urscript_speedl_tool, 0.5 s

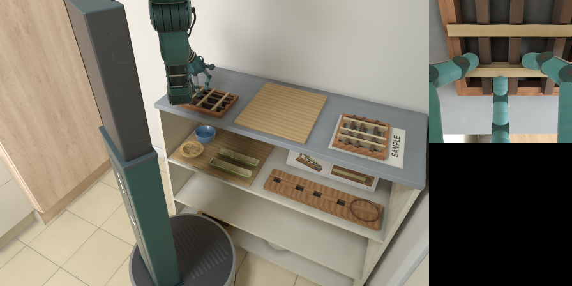R -89 720 1251, 11 99 -7, -85 6 -52, 38, tips 0 -39 153, 33 19 153, -4 2 149. Base. Camera 756, -1 64 77, 100 2 0

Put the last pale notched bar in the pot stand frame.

speedl(in_tool([-0.002, 0.001, 0.017, 0.00, 0.00, 0.00]), a=5)
rq_move(216)
set_thumb([0.000, 0.000, 0.000])
set_index([0.000, 0.000, 0.000])
set_middle([0.000, 0.000, 0.000])
set_base([0.000, 0.000, 0.000])
